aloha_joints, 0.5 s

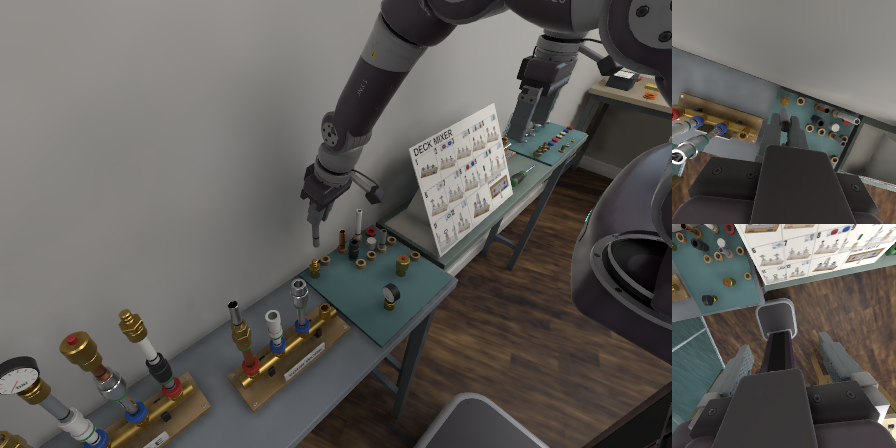R joints -13 2 18 126 0 34 13, 327 -125 383, 0 0 -100, 0 -100 0, 94. L joints 3 40 35 76 -7 12 12, 552 222 214, 29 4 -95, 16 -99 1, 14. Torso joints 945. Base. Camera 124 585 677, 54 -53 -65, -69 -72 1
[0.056, 0.692, 0.615, 1.328, -0.121, 0.206, 0.217, 0.15, -0.235, 0.040, 0.319, 2.198, 0.001, 0.587, 0.234, 1.00, 0.945, 0.000, 0.000, 0.000]

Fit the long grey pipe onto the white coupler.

[0.259, 0.443, 0.630, 1.531, -0.097, 0.242, 0.174, 0.00, -0.235, 0.040, 0.319, 2.197, 0.000, 0.586, 0.235, 1.00, 0.945, 0.000, 0.000, 0.000]
